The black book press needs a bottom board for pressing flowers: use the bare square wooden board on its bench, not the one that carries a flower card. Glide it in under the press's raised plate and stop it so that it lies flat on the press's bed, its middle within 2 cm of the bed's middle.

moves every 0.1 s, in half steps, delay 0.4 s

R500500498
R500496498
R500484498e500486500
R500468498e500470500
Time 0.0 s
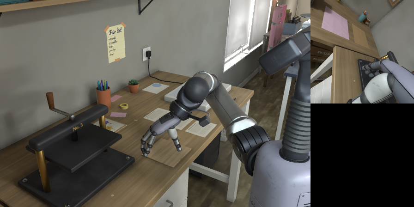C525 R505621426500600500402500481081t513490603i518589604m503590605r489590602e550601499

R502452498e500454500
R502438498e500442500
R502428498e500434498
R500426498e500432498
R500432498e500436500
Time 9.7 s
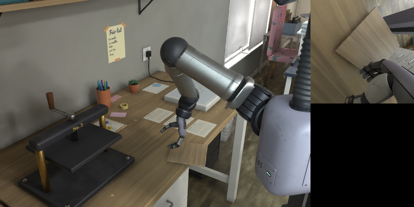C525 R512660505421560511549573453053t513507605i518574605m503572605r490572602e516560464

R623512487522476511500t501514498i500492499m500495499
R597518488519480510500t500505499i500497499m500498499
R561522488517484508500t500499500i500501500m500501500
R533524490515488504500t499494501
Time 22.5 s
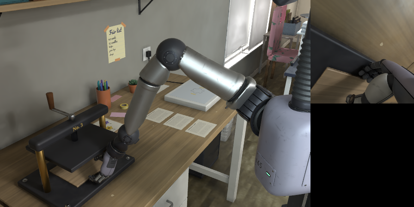C525 R448662460425544550500575434048t512509604i518569605m504570605r489570602e513558450

R572458463512490482500i500499500r500503500e545446444
R547472476506494487500
hold
hold
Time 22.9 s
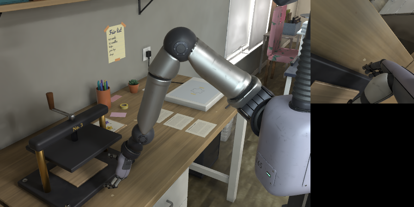C525 R462657450426546549506577436081t512490603i518590604m503589605r489587602e517548441

hold
hold
hold
hold
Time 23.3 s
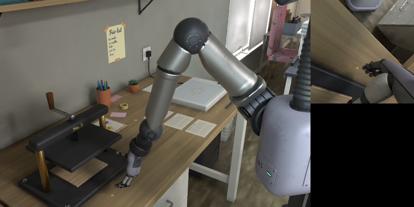C525 R471652446428550548515579440081t512489603i518589604m503590605r489591602e523541434

hold
R500498498
hold
hold
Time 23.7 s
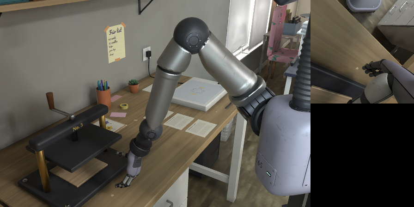C525 R471652446428550548515579440081t512489603i518589604m503590605r489590602e523541434

hold
hold
hold
hold
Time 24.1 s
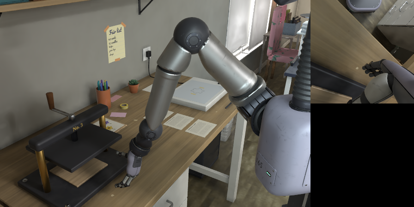C525 R471652446428550548515579440081t512489603i518589604m503590605r489590602e523541434

done
